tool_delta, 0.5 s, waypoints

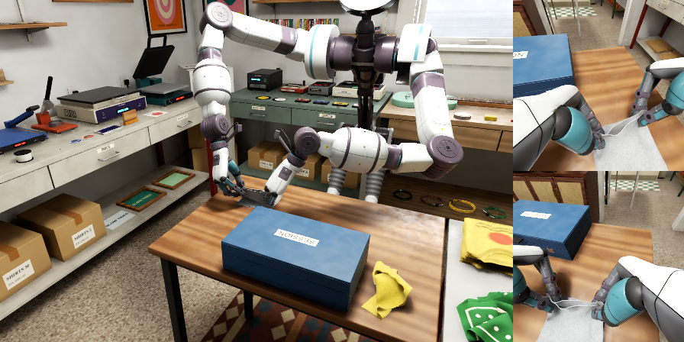R -71 598 1129, 56 83 6, -43 35 -83, 0, tips 20 48 154, 28 65 155, 6 61 155. L 30 605 1091, -26 83 50, 43 -36 83, 0, tips 19 -47 154, 25 -65 155, 6 -61 155. Base. Camera 1456, -1 42 91, 100 2 0

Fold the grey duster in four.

R499504502501500501501t504527490i501481492m501491495 L499497501499500498500t505472490i503521493m501509495 B500500500
